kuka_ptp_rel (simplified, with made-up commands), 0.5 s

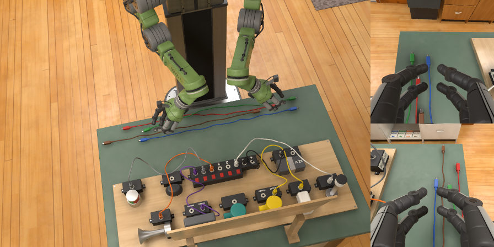R joints -19 -46 90 58 87 135 -46, 409 -256 97, 8 -65 -75, -100 -8 -3, 15, tips 18 -15 147, 18 15 147, -18 16 146, -18 -16 147. L joints -24 -43 82 65 81 142 -48, 405 233 96, 11 66 -74, 99 -9 7, 14, tips 18 16 147, 18 -15 146, -18 -15 146, -18 16 146. Torso joints 689. Base. Camera 1218 -197 1496, -49 3 -87, 19 98 -8

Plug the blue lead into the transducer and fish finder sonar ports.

R: PTP_REL {A1 -2.13, A2 0.13, A3 -1.86, A4 -1.63, A5 -0.86, A6 -2.13, A7 1.17}
L: PTP_REL {A1 -2.17, A2 -1.21, A3 -1.56, A4 -0.51, A5 1.46, A6 -4.09, A7 1.03}
L: GRIP(14.6)
SET_torso({t1 -2.9})
